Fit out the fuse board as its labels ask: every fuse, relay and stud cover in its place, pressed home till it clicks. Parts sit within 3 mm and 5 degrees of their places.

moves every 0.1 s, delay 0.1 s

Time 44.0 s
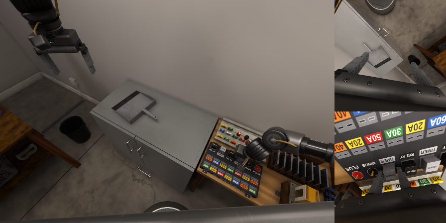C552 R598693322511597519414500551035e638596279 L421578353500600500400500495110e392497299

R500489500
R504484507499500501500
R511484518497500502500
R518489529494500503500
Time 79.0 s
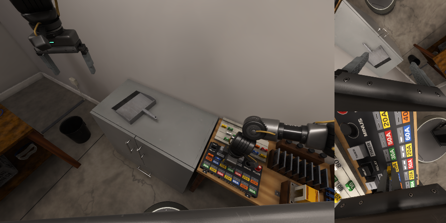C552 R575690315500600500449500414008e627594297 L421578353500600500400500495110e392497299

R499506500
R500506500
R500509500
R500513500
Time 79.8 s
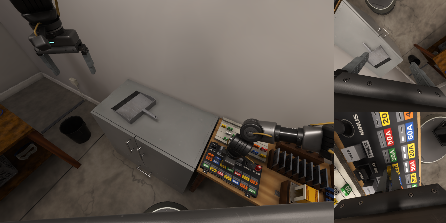C552 R575694316500600500449500414008e626596297 L421578354500600500400500495110e392497300

R500506500
R500500500
R500499500
hold
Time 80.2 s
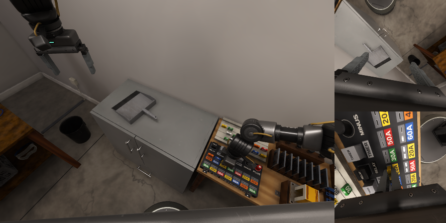C552 R575694316500600500449500414008e626595297 L421578353500600500400500495110e392497299

R500498500
hold
hold
R500498500500500500510
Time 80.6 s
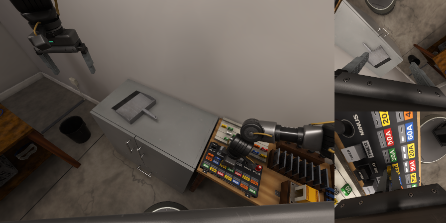C552 R575694316500600500449500414008e626595297 L421578353500600500400500495110e392497299

hold
hold
R500500499
R500496499
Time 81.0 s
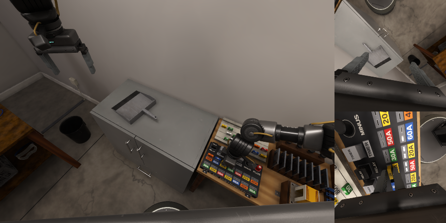C552 R575694316500600500449500414018e626595297 L421578353500600500400500495110e392497299

R500487500
R502479505
R504474513
R509478526500500500503
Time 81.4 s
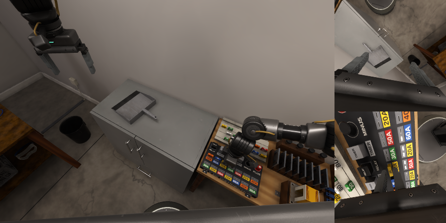C552 R575689316500600500449500414018e627593297 L421578353500600500400500495110e392497299

R513487541
R517496551
R518500555
R517503551
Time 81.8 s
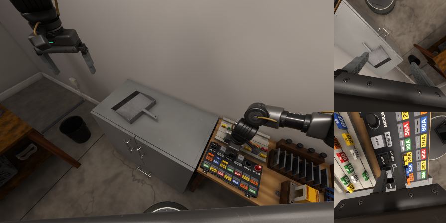C552 R580683330500600500449500414021e627588301 L421578353500600500400500495110e392497299

R515508544
R511512532
R506514518e486503511
R503512508e491503506
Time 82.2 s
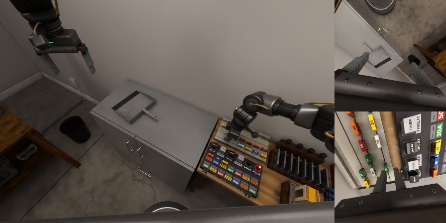C552 R586686348499600500449499414021e620588307 L421578353500600500400500495110e392497299

R501507503
hold
hold
hold
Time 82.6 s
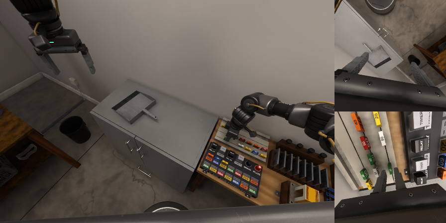C552 R587689350500600500449500414021e618589308 L421578353500600500400500495110e392497299

R500506499
R500513499
R500516499
R500514500
